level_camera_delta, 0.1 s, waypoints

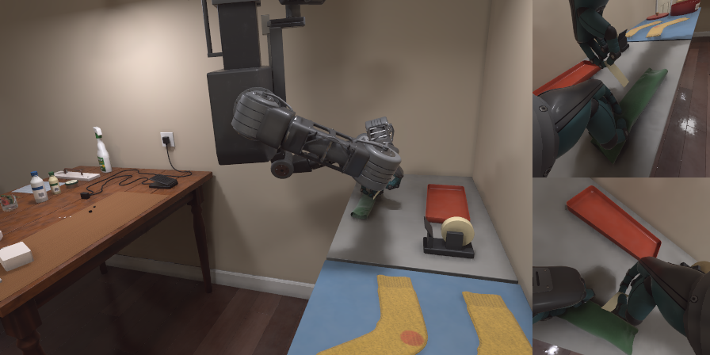R 382 484 1218, -36 92 16, 83 39 -39, 0, tips 17 38 106, 20 50 108, 7 45 63, -10 44 55. L 354 550 1308, -29 94 -16, -48 0 88, 4, tips 17 -34 106, 18 -61 108, 7 -44 74, -10 -40 67. Base. Camera 561, -2 32 95, 100 8 0

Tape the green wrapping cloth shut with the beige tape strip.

R501510513500500500501t502508496i500492495m500499502r500499500 L500500500500498499501t500501501i500500500m500500500r500500498 B500500500
